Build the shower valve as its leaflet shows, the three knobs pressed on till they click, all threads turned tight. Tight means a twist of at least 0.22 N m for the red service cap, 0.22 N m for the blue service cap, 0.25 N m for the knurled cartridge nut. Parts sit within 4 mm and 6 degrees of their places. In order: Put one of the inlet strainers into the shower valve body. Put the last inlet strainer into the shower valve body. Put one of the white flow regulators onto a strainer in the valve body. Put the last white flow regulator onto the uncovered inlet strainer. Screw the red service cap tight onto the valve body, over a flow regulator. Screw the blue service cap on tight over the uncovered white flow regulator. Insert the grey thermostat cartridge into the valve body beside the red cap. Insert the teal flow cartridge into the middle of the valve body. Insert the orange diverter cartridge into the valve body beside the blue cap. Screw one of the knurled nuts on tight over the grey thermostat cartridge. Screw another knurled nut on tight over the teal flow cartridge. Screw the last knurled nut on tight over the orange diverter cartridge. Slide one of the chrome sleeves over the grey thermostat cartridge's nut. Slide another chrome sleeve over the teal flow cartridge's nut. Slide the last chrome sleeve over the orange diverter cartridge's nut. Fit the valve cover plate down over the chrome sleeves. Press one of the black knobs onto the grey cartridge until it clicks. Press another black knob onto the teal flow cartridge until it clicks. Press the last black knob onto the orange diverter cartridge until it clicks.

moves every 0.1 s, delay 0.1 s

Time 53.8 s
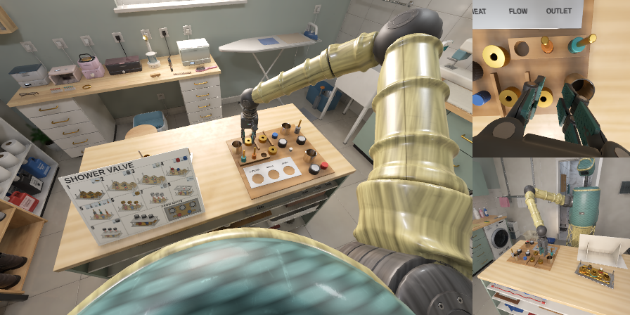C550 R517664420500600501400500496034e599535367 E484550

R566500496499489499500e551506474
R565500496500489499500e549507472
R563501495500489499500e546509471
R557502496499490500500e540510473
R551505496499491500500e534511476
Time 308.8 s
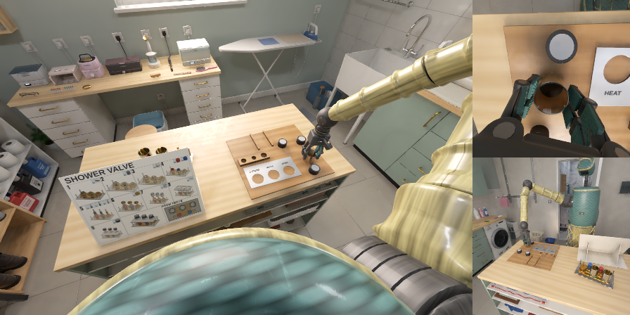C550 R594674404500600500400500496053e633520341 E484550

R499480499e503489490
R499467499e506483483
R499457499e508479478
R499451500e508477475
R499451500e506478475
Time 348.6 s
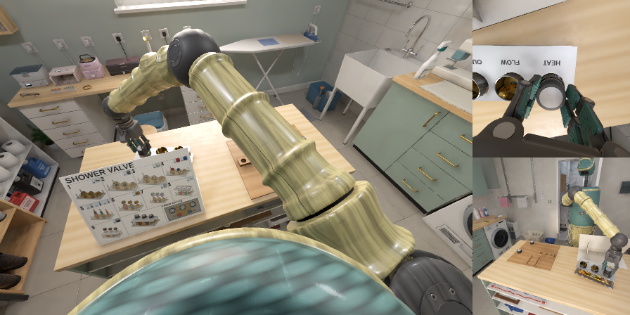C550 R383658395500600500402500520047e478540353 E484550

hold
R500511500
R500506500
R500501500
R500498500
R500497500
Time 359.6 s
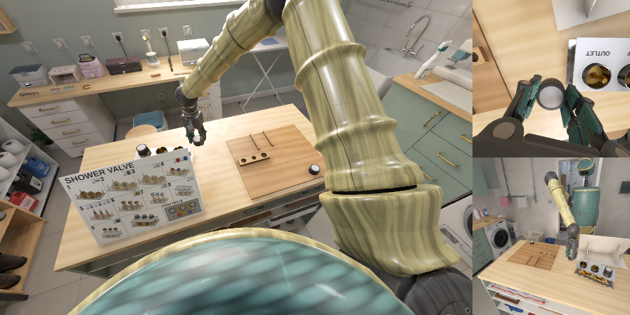C550 R447652405500600500402500519046e526513364 E484550

R437491488e458510492
R443492489e462511492
R449494490e465512492
R458498491e470512493
R467502494e476511494
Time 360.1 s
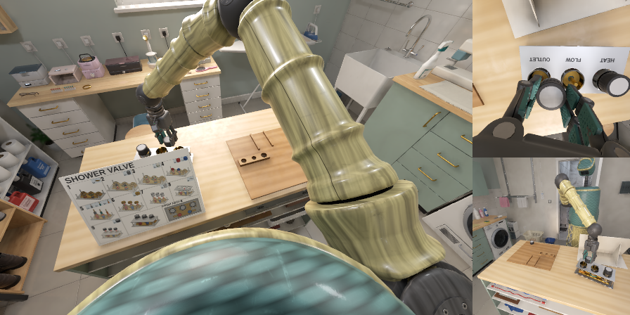C550 R415647398500600499402500519046e504518359 E484550

R478506496e483511497
R488508497e490510500
R495505499e496505500
Re499501500
hold
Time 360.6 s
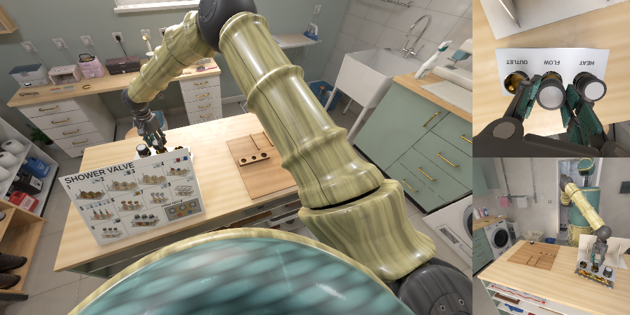C550 R404650396500600500402500520046e496523357 E484550

hold
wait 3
R501500500
R501500501
R501500501
hold
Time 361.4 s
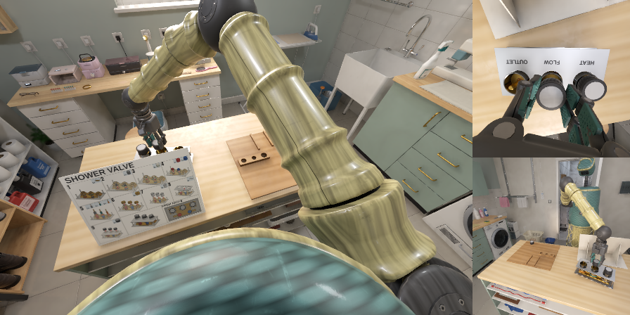C550 R404650396500600500402500519046e496523357 E484550

hold
hold
R500505500
R500509500
R500512500
R500511500
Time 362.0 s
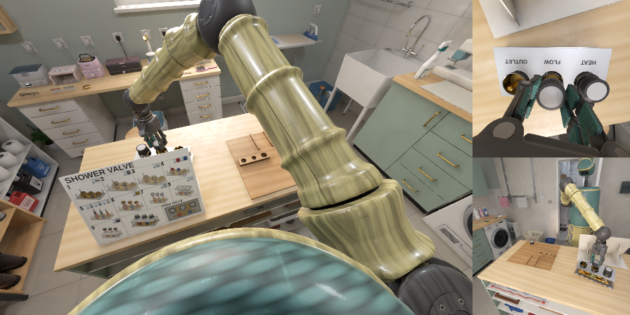C550 R405652396500600500402500519046e496525358 E484550

hold
R500501500
hold
hold
R500506499
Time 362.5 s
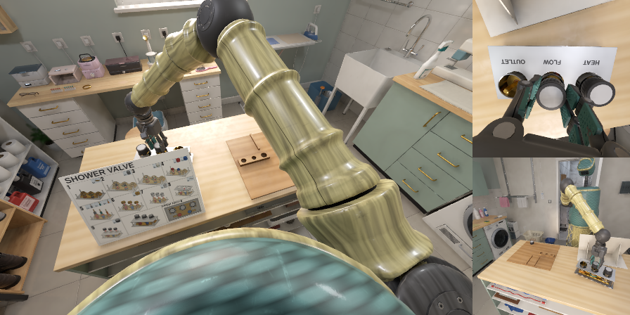C550 R404655397500600500402500519046e495526358 E484550

R500511499
R500512499e497508502
R500510499e498509503
R500512499e498508502
R500515499e496508501
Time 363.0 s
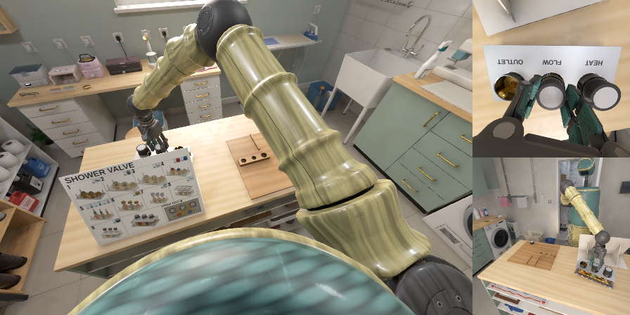C550 R404658397500600499402500520046e494529359 E484550

Re497507501
R500516499
hold
hold
R500511499
R500506499
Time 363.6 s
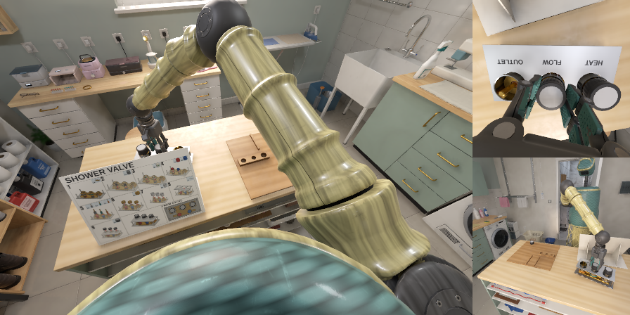C550 R404658397500600500402500520046e493529360 E484550

R500502499
R500498499
R500497499
hold
hold
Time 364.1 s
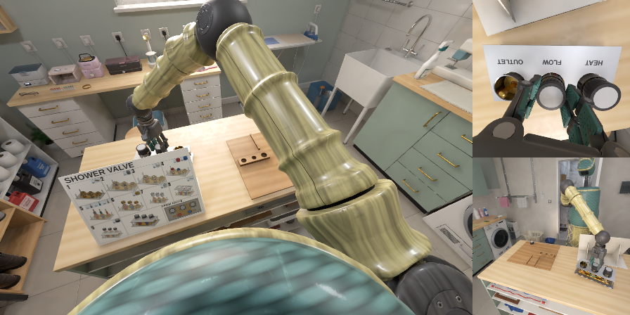C550 R405658396500600500402500520046e494528358 E484550

R500497499501500500515
hold
hold
hold
hold
hold
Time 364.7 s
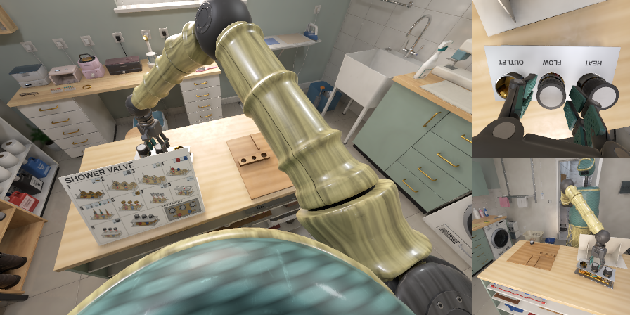C550 R404657397500600500402499520061e494527358 E484550

hold
R502489499
R506479499e511486500
R520473499
R536476497499500499505
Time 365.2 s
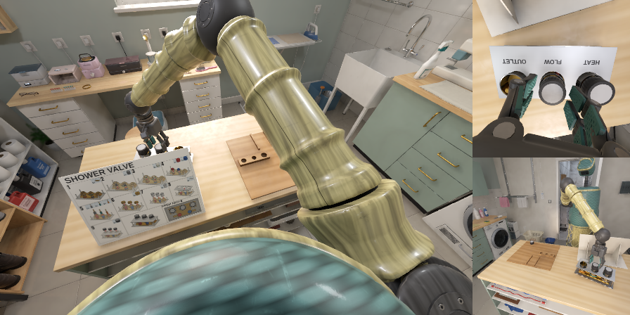C550 R406653396500600501402499519062e496524358 E484550

R552481496e540468501
R562489495e547469502
R568495494e550471502
R570498494e549475501
R570500494e549478499
